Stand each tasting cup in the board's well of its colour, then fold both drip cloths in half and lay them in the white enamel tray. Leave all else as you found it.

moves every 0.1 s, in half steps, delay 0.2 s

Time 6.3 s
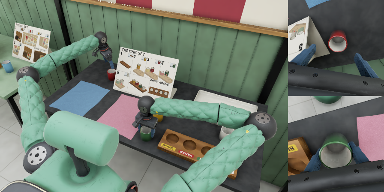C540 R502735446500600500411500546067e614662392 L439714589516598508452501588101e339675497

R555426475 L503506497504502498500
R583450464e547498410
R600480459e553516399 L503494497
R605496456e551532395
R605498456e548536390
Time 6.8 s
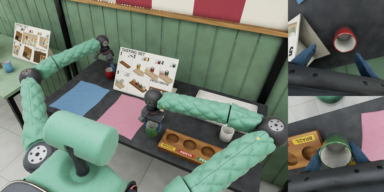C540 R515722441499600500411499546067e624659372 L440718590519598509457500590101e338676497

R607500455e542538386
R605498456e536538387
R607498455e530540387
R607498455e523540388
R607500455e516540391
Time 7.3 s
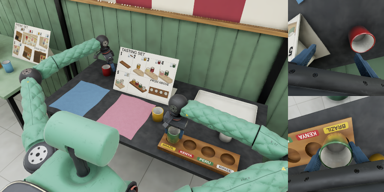C540 R542722430499600500411499546067e635668340 L439719590519598509456500590101e338677497

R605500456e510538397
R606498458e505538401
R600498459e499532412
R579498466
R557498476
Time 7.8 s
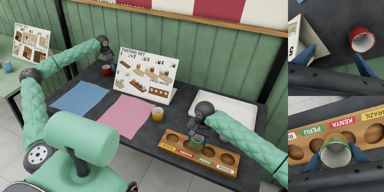C540 R570723420499600500411499546067e637678310 L440718590519598509456500590101e338677497

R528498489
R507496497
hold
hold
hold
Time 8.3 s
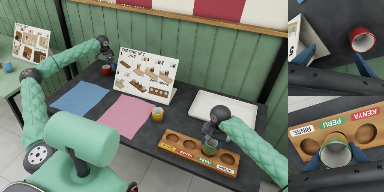C540 R581723416499600500411499546067e637680303 L440718590519598509456500590101e338677497

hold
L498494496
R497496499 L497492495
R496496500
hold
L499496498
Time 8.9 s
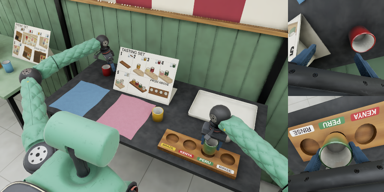C540 R580723416499600500411500547067e637680303 L439718590519598509457500590101e338677497

hold
L497496499
R503508501 L489496509
R503524503 L479500525
R503530503 L465504544e522504510
R501528502 L456510558500500500496e528504513
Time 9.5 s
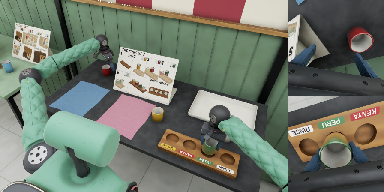C540 R581726416499600500411500546067e637681304 L437718593519598509457500590101e338677497

R499524498 L455520556
R498522496500500500515 L463534544500500500490
R499514498 L476550524
R500502500502502499500 L491556509501500502497
L498552501
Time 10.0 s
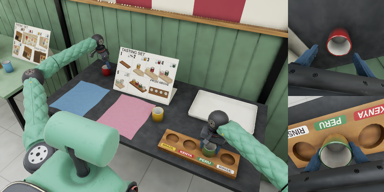C540 R581733416499600500411500546068e637683303 L428726605519598509457501590091e341680499

L501538497502500499482
R499480498 L501520497e511512506
R501458497 L499504498500500500488e516500506
R510434507 Le519502509
R517422514 L499494498500502500500
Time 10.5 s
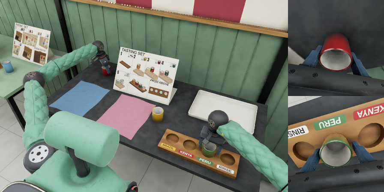C540 R581729417500600501412500547082e637682303 L428735605519598509457500590067e340683499

R514440511 L499496498
R505476502e500486513
Re500490509
hold
hold
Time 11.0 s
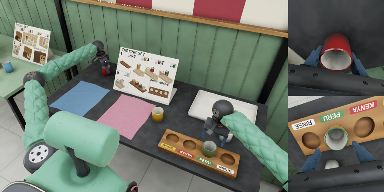C540 R583719419500600500412500547082e637678305 L427735605519598509458500591067e340683499

hold
hold
hold
R502498499
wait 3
R531490523500500500506
R561486551500500500511 L501492497
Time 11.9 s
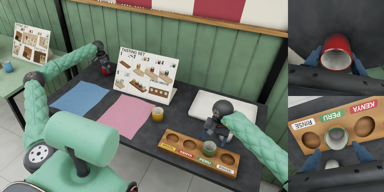C540 R584719419500600500412500547082e637678305 L427735605519598509458500591067e340683499

R577490568 L501474497
R579498567500500500505 L501448497
R578500563e503494554 L498414496e520474504
R571500558e502492552 L498394492e521464503
R557498547 L497390469e502464495
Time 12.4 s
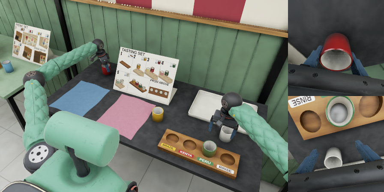C540 R600718434499600500412499547098e638677314 L428729606519598509458500591067e341680499

R539500533 L493410442e481472487
R521498517 L486442412
L484474393
L487494385
L493496384e444512469
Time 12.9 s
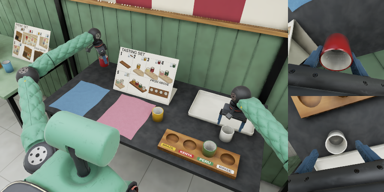C540 R611719443499600500412499547098e638676319 L426708592519598510457499590067e329674492

L506498383e454508473
L521498383e465502476
L539498389
L554496396
L566496404
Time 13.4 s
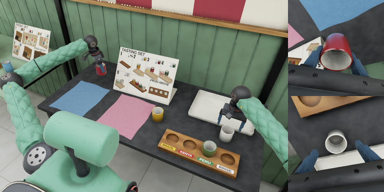C540 R611718443500600500412500547098e638676320 L428708562519598510457499590067e316675483

L575498410e528488518
L581498412
L582496414
L581496417
L581496419e556484531
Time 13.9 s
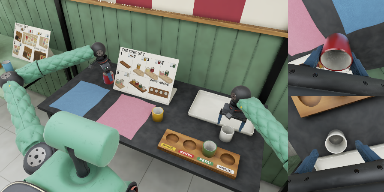C540 R611718443500600500412500547098e638676320 L446708538518598509457499590067e321673487

L581496419e561480532
L582496416e565478532
R499496498 L581498417500502500500e570480532
L579496418e574482532
L579496418e580482531
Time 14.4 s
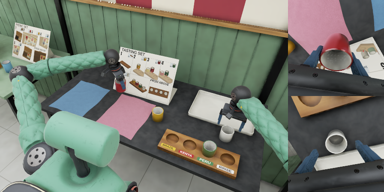C540 R611719443500600500412500547098e638676320 L468709517518598509457499591067e335667494

L581496417e584480530
L581494417e588480528
L578494420e590478524
L579494418e599480523
L579496418e600482520
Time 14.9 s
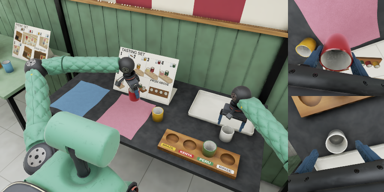C540 R612719443500600500412500547098e638676320 L490708496518598509458499591067e356660500

L579496418e607484517
L579496418e607482512
L579496418e610484509
L579496418e612484504
L579496418e612482499
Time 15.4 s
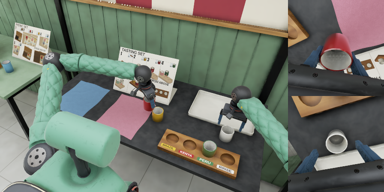C540 R612719443500600500412500547098e638676320 L512709475518598509458499591067e383653503

L579496418e617488495
L579494418e617490490
L581496417499500498500e618490483
L577494418e613490479
L575496419e612494475
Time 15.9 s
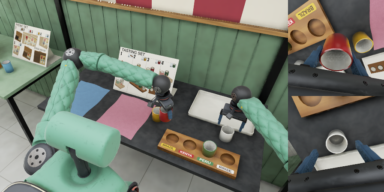C540 R612719443500600500412500547098e638676320 L534709454518598509458499591067e412647501

L578496420e615500472
L576506421e611504469
L563530431e599516472
L550556446e584532481
L526562470e555540495
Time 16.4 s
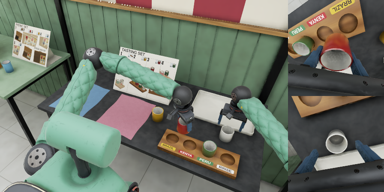C540 R612719443500600500412499547098e638676320 L555710433518598509458500591067e439644493

L508550490e529536502
L497526499
hold
hold
hold
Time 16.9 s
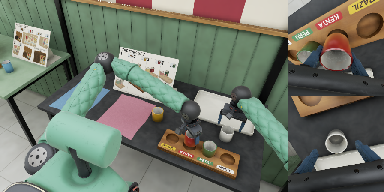C540 R611719443500600500412500547098e638676320 L560723428519598509458500591067e446649492

hold
hold
R495494503 L496496502
L495496503
hold
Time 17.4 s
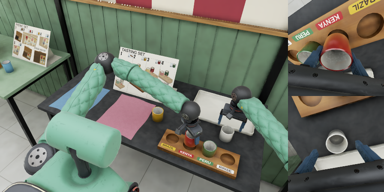C540 R612719443500600500412499547098e638676320 L560723428519598509458500591067e446649492

L497496499
hold
hold
R498514501 L497512499
R500536504500500500494 L497526499
